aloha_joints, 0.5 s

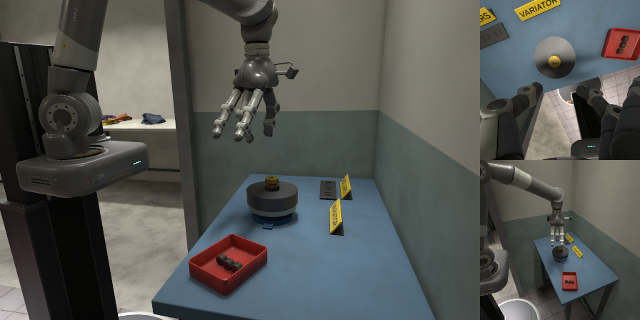R joints -33 12 -15 107 -17 73 100, 511 166 234, 0 0 -100, -23 -97 0, 60, tips 0 -43 175, 30 123 159, 0 40 178, -30 125 157. Torso joints 763. Base. Camera 781 -529 361, -41 87 -26, 91 41 -4
[-0.581, 0.206, -0.259, 1.861, -0.297, 1.276, 1.746, 0.39, 0.000, -0.043, 0.175, 0.030, 0.123, 0.159, 0.000, 0.040, 0.178, -0.030, 0.125, 0.157, 0.763, 0.000, 0.000, 0.000]

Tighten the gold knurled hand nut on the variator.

done
